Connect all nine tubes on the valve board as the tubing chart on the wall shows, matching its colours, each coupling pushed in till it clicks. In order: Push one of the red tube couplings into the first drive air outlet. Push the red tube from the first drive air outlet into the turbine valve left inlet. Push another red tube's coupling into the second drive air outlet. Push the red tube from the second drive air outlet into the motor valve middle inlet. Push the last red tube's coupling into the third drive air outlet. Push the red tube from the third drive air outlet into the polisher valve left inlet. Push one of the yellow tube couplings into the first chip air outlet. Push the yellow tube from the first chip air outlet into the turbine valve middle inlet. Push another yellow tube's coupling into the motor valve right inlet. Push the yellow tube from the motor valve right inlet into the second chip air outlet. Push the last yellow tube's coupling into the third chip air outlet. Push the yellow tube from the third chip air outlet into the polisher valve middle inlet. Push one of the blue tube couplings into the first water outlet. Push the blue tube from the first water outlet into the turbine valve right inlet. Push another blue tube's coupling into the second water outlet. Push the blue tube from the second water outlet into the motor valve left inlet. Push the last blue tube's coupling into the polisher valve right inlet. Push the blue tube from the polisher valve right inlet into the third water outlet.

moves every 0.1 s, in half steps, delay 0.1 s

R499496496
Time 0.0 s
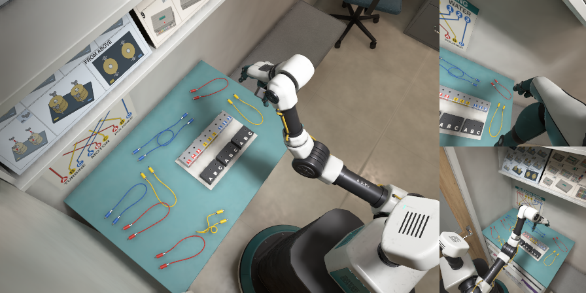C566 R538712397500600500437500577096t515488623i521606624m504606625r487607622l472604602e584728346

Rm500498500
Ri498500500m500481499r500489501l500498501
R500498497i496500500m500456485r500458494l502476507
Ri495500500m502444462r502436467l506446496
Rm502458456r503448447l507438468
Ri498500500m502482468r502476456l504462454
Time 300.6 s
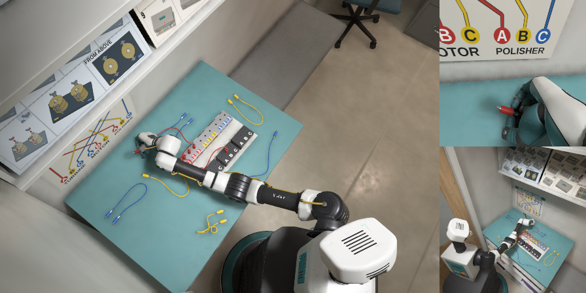C566 R429818387453585476453499588006t517528606i519555608m506543574r490540566l479539559e533782337

Ri500499499
Rt500503499i500498498r500500499
Rt500506498i500496497m500500497r500500497l500500498
Rt501507498i501494497
Rm500500497r500500497l501500497
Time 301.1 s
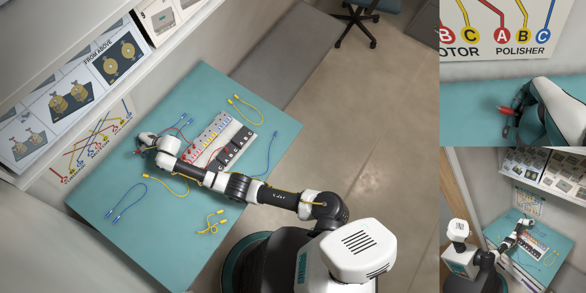C566 R429818387453585476453499588003t518530606i519553607m506543573r490540564l479539558e533782337

Rt500505498i501493497m500500497r500500497
Rt500505497i502492496m500500497l501501498
Ri502491496m500500497r500500497l500500498
Rt499505497m500500497l500500498
Rm500500497r500500497l500500498
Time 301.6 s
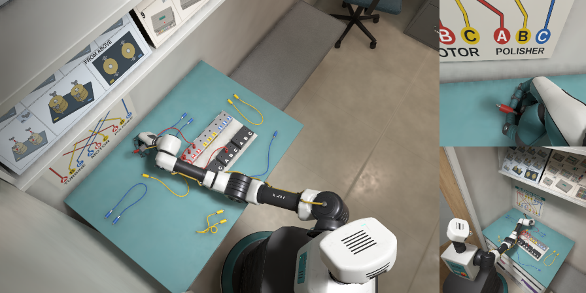C566 R429818387453585475453499588001t519533607i521554609m506543568r490540560l479540555e533782337

Rt499506497i499490494
R502500496t499503497i499493495m501500500r500501500
Rt499499499i498502498m500500505r500500503l500499503
R503498497t498495501i498511499m500499507r500499504
Rt498494500i498513499m500500506r500499504
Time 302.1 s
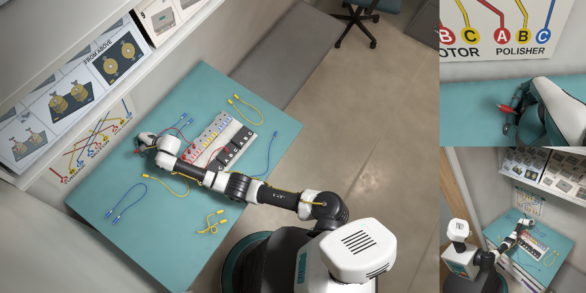C566 R428818387453585475453500588002t519532607i520556608m506543569r490540560l479539555e533782337

R503496497t498494500i497511500m500501504l500500503
R503494497t499496500i498505500r500500502l500500503
R503488497t500498500i499501500r500500502l500500504
R502480496t500500499i500499500l500500504
R502466496t500501499r500501501
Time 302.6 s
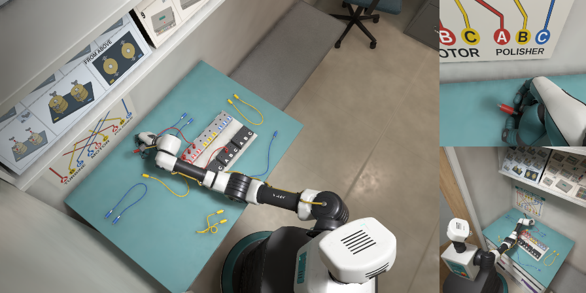C566 R429817387453585475453500588015t517525607i517568608m506544574r491539565l479539560e533782337

R502456496t500501500r500501501l500501500
R503466499l500500499
Rl500500498
hold
hold
R502494496
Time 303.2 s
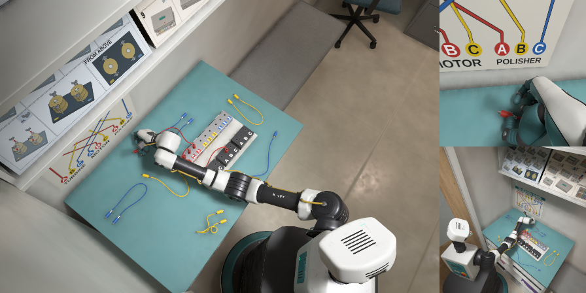C566 R429812387453585475453500588014t517527607i517567608m506544574r491540566l478539559e533782337

R503482493501500498500
R504460486499498493500
R510448492498498490500
R526458510498500495500
R539486525499500502500
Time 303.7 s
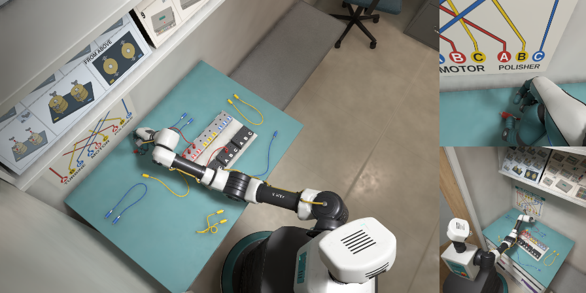C566 R430805386457586474452503588014t517527607i517567608m506544574r491540566l478539559e532779337

R540510527501500507500
R529516518502500510500
R515508507
hold
hold
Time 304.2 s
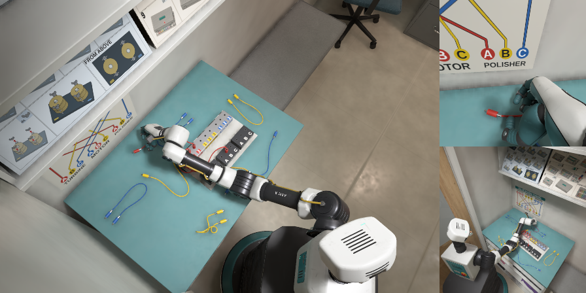C566 R436807391453584475453500588014t517527607i517567608m506544574r491540566l478539559e539787341

R476518485501498498500
R454538475501496498500
R454546470
R470540480
R487530490
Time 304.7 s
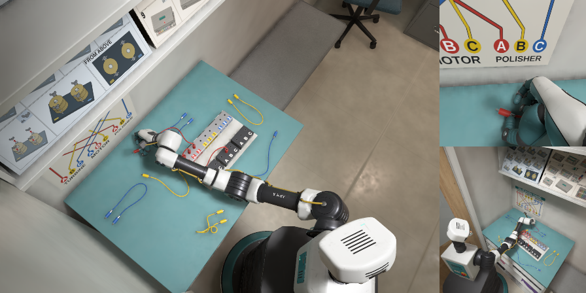C566 R429814387454585474451500587014t517527607i517567608m506544574r491540566l478539559e534782338

R498518495
R502508496
R503506497
hold
hold
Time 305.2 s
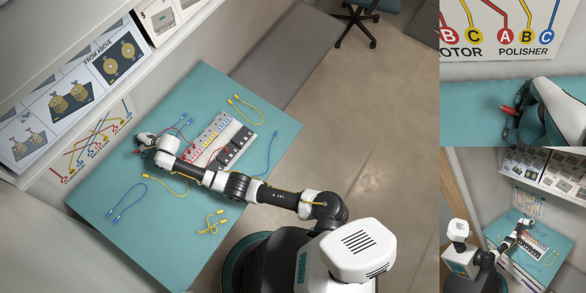C566 R428818386454585474451500587014t517527607i517567608m506544574r491540566l478539559e532781337

Rt500501500i500499500
Rt501505500i501495500
R502500496t500505500
Rt500504500i501495500
Ri500495500
Rt500501500i500495500
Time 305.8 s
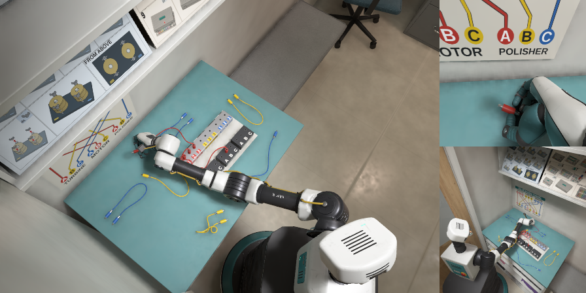C566 R428818386454585474451500587008t518531607i518563608m506544574r491540566l478539559e532780337

Rt499497500i500495500
Ri501495500
Rt500497500i501495500
Ri501495499
Rt500501500i500499499
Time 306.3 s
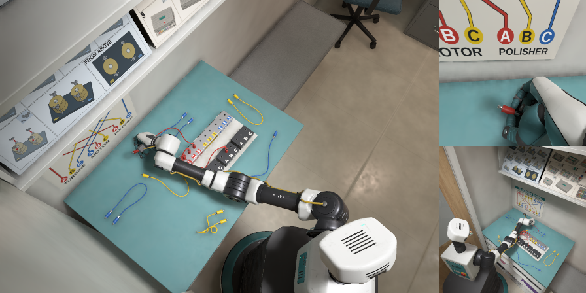C566 R427818387454585475451500587005t517529606i519555608m506544574r491540566l478539559e532780337

Rt500504499i500497498m500500499r499500499l500500499
Rt501507498i501495497m500500497r500500497l501501498
Rt500507498i501494497l501501497
Ri501493497m500500497r500500497
Rt500506497m500500497r500500497l500500498
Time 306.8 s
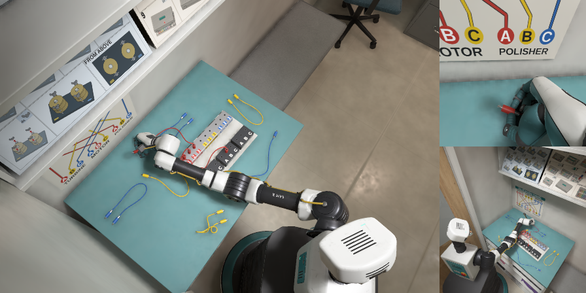C566 R427818386454585474451500587002t518532606i519555608m506544571r490540564l479540557e532780337

Ri501492496m500500497l500500498
Rt500506497i502491496m500500497r500500497l500500498
hold
Rm500500497r500500497l500501498
hold
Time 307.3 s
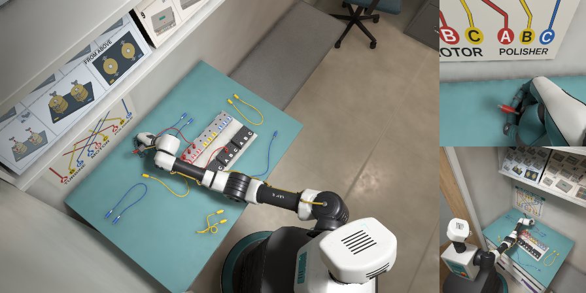C566 R427818386454585474451500587001t518533607i520555609m506544567r490540560l479540554e532780337

R503494497
R503488497m500501497r499501499l500501498
R501478498
R501464498t500505497i500492496r500501499
R503450497t500503498i500494497m500500501r500502500
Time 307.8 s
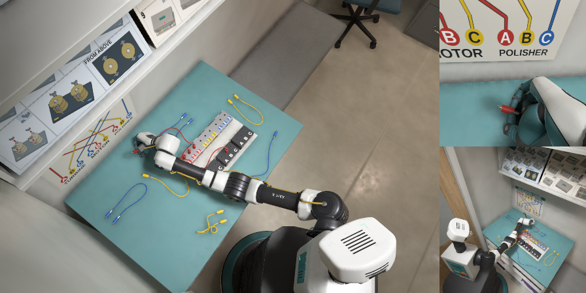C566 R427817386454585474451500587002t518533607i520555609m506545563r490541557l478541552e532781337

R503448497m500499502r500501501l501499501
R503464497m500499503l501499502
Rr500500502
hold
hold
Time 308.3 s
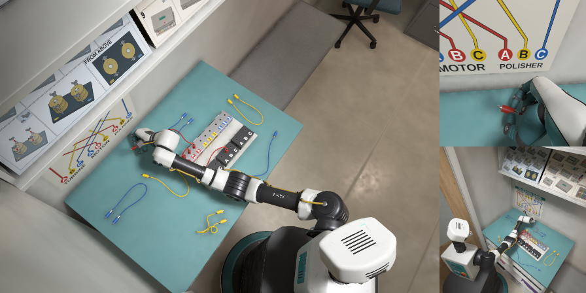C566 R428809386454585474451500587001t518533607i519555610m506544565r490542558l479541553e532780337

R503494497500498500500
R513482501504486502500
R522468506507474503500
R534454507513458506500
R542442504516446509500
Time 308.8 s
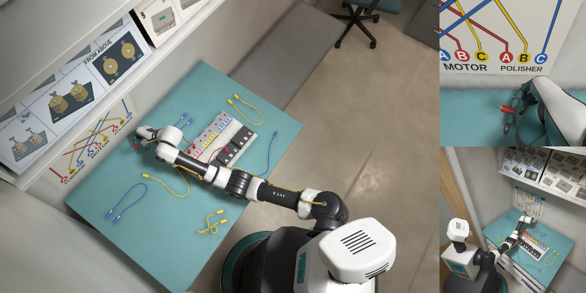C566 R430805387456585472441497581001t518533607i519555610m506544566r490542559l479541553e534781339

R551438504521440512500i500493496m500500501l500500501
R556436502524438515500t500504498
R560438499526438516500t500505497i501492495m500500499r500500499l500500499
R563438498527438517500i502491495m500501498r500501498l500501498
R565438497527440519500t500506497r500501497
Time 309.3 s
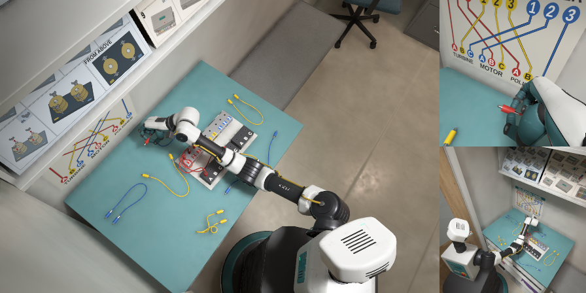C566 R443791388462587468411476539001t518533607i518555609m507544566r490542559l479541553e545785353

R566438495528440521500t500507496i502490494m500501498
R566442495529442524500l500500499
R568442496530444527500
R571444495531446529500m500500499
R571446495530446531500
